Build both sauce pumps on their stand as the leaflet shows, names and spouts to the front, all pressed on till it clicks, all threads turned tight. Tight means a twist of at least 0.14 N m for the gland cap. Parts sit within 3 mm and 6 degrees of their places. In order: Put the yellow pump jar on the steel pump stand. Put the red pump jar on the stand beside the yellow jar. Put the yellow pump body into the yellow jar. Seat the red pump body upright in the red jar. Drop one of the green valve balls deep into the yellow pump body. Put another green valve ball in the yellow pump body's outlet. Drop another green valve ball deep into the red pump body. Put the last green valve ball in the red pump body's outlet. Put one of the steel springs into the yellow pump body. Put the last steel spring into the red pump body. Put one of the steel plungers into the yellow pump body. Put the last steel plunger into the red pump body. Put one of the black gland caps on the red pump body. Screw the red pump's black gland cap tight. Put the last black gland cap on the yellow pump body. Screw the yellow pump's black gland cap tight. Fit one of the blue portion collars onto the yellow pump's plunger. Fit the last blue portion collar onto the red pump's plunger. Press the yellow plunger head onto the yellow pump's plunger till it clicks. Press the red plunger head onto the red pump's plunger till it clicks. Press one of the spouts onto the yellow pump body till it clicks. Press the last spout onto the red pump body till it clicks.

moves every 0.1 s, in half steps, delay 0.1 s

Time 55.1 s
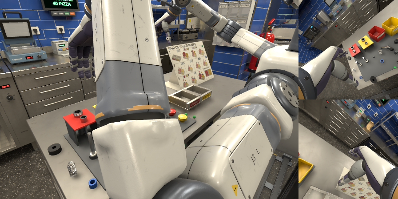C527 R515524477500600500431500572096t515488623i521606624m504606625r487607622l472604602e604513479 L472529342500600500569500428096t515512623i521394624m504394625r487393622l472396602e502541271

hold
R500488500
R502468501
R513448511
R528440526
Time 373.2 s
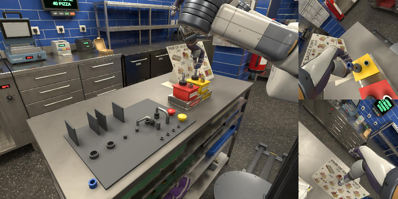C527 R547492512500600500417500556096t515488623i521606624m504606625r487607622l472604602e632490520 L566557472500600501429501430014t515469624i524440625m507440625r490457556l478458551e534495378

hold
hold
hold
hold
L500520500
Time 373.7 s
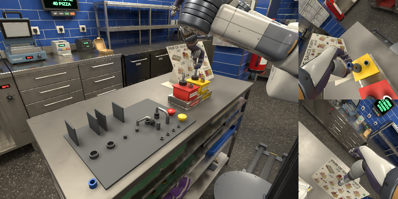C527 R547492512500600500417500556096t515488623i521606624m504606625r487607622l472604602e632490520 L566557472500600501429501430014t515469624i524440625m507439626r490457557l479459552e534495378

L500542500
L500552500
L498548501
L500528500
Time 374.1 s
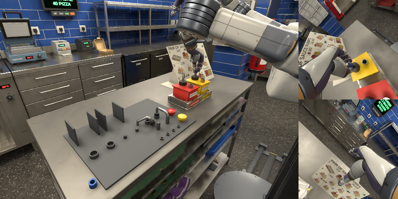C527 R547492512500600500417500556096t515488623i521606624m504606625r487607622l472604602e632490520 L566564472500600501429501430014t515469624i524440625m507439626r490457557l479459552e533498379

L499512498t500494499i499502500m499504499
Lt500498500i500501500m500501500
L500500500t500501500i500499500m500499500
Lt500503500i500497500m501497500
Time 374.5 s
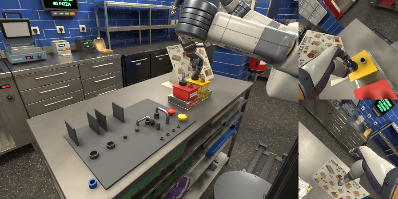C527 R547492512500600500417500556096t515488623i521606624m504606625r487607622l472604602e632490520 L565567472500600501429501430015t515469625i524439625m506439626r490457557l479459552e532500379

Lt500505500i500495500m500495500
Lt500508499i500490500m500489499r500500503l500501503
Lt500505500i500494500m499493499r500502506
Lr500501504
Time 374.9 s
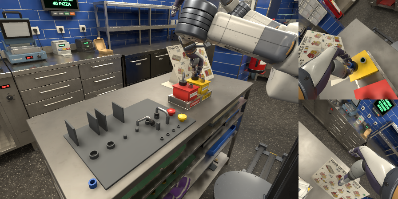C527 R547492512500600500417500556096t515488623i521606624m504606625r487607622l472604602e632490520 L565567472500600501429501430026t515474625i524433625m507433626r490457558l479459553e532500379

Lr499500503l501502503
Lr500500502l501502503
Lr500500502
Lr500500502l500500502
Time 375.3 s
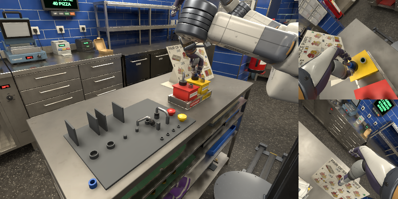C527 R547492512500600500417500556096t515488623i521606624m504606625r487607622l472604602e632490520 L565567472500600501429501430032t515477625i524430625m506429625r490458563l479462557e532500379

Lr500500502
Lr500501501
L500486500r500501501l500499501
L499462498e505480497
L494430493498498501500t500502500i500498500m500498500e510460485
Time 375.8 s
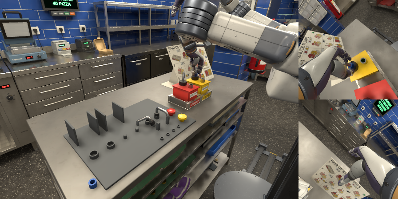C527 R547492512500600500417500556096t515488623i521606624m504606625r487607622l472604602e632490520 L566566472500600501429501430032t515477625i524430625m506429625r490459566l479461559e532500379

L488404485498494501500e513450470
L476404465498488501500i500498500m500499500e511454447
L459424440500478500500e506464420
L440462417499470498500e503482394
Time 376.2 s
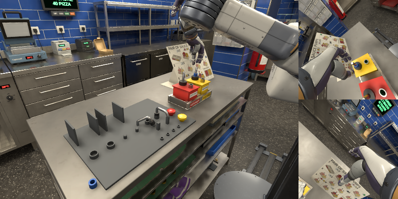C527 R547492512500600500417500556096t515488623i521606624m504606625r487607622l472604602e632491520 L562548467499600500433500425036t515479625i524428625m506428625r490459566l479461559e534491373

L426500400499464498500e503500379
L419526391500462500500e507514370
L421534389500462500500e514524372
L421536389498460501500e521530376
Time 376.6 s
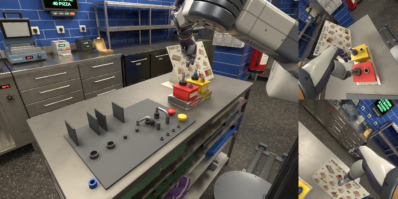C527 R547492512500600500417500556096t515488623i521606624m504606625r487607622l472604602e632490520 L547548447500600501454501411036t515479625i524428625m506428625r490459566l479461559e535490349

L421538391498460501500e527538383
L421538391498460501500
L421538391500460500500
L421538391500462500500e538574403
